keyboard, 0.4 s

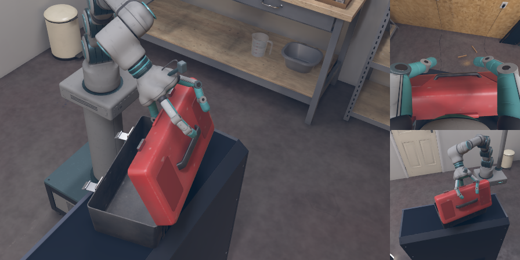R 28 787 847, 67 71 -24, -63 36 -69, 99, tips 0 -59 179, 52 30 179, -51 29 178. Camera 1113, 4 69 72, 100 -5 0

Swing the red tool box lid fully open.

> d52 f24 s15 k2 l3
